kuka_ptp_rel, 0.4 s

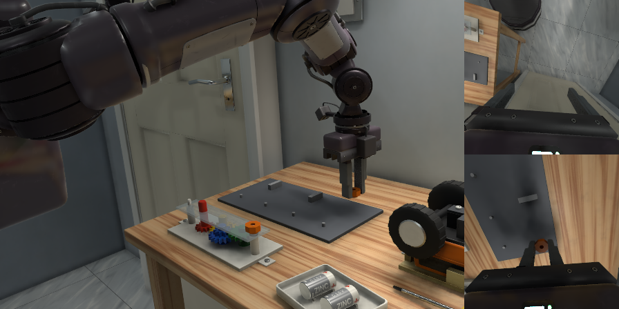R joints 106 26 -130 60 -67 29 -128, 623 -280 43, 0 0 -100, 96 -29 0, 25. L joints 143 25 -146 71 -84 52 115, 555 307 292, 0 0 -100, 0 100 0, 110. Torso joints 630. Base. Camera -135 -656 373, 71 65 -28, 65 -75 -9

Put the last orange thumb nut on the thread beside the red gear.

R: PTP_REL {A1 6.71, A2 3.56, A3 4.68, A4 21.17, A5 -1.71, A6 -5.79, A7 -7.37}
R: GRIP(18.7)
L: PTP_REL {A1 -0.22, A2 -0.15, A3 -0.06, A4 -0.25, A5 0.06, A6 0.08, A7 -0.06}
